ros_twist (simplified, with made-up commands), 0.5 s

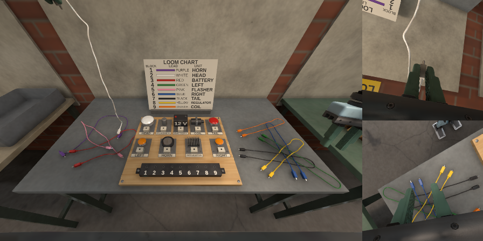R 395 -467 233, -28 8 -96, 30 96 0, 30. L 612 322 553, 82 11 -56, -14 99 -1, 11. Base. Head 0 45. Camera 183 0 543, 71 0 -70, 0 -100 0

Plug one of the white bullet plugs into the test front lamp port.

right_twist: {linear: {x: 0.000, y: 0.000, z: 0.000}, angular: {x: 0.00, y: 0.00, z: 0.00}}
right_gripper: {position: 0.030}
left_twist: {linear: {x: 0.016, y: -0.123, z: -0.250}, angular: {x: -0.03, y: 0.23, z: 0.11}}
left_gripper: {position: 0.000}
cmd_vel: {linear: {x: 0.000, y: 0.000}, angular: {z: 0.000}}
head: {pan: 0.00, tilt: 0.00}
